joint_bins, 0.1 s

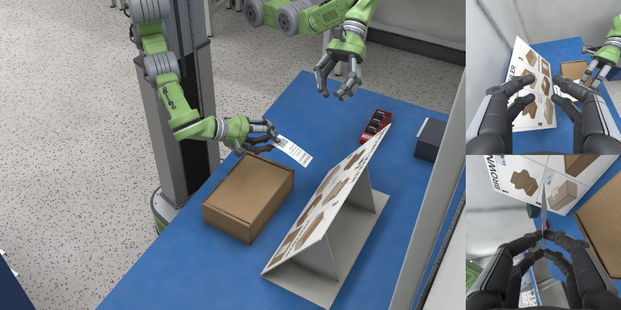R joints 24 -31 97 38 102 -112 141, 549 -148 195, 43 80 -43, -21 -38 -90, 0, tips 18 -6 146, 18 6 146, -18 6 147, -18 -6 146. L joints -8 28 64 38 84 -117 73, 659 -50 358, 28 -75 -59, -96 -21 -18, 28, tips 19 22 147, 18 -22 147, -18 -22 147, -18 22 147. Torso joints 763. Base. Camera 1284 -901 1180, -55 45 -71, 67 74 -5

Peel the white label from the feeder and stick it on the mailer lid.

126 129 127 128 126 130 128 0 128 128 128 128 128 128 128 128 128 128 128 128 130 129 127 127 129 128 127 55 128 128 128 128 128 128 128 128 128 128 128 128 128 118 118 119
